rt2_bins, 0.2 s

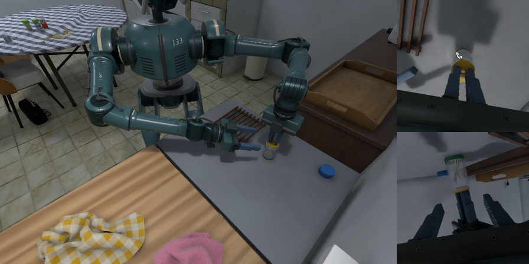R 453 277 96, 14 96 -23, -99 15 0, 70. L 466 346 89, 1 1 -100, 74 67 1, 12. Base. Camera 878 20 602, -69 10 -71, 16 99 -1

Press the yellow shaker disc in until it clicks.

0 128 128 128 128 128 128 93 128 128 123 128 128 128 228 128 128 128
